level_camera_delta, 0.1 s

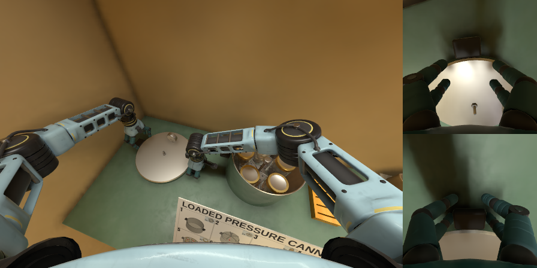R -18 668 287, -1 100 1, -42 0 -91, 35, tips 18 -26 131, 19 26 131, -19 32 132, -19 -34 132. L -308 616 425, 0 100 0, 53 0 85, 69, tips 18 43 131, 19 -43 131, -19 -42 131, -19 43 131. Base. Head 0 53. Camera 684, 0 80 60, 100 0 0

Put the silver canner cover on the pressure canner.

R515501467499508499501t500500501i500500500m500473492r500535488 L500500500500500500501t500500500m500500500r500501500 B500500500 E499500
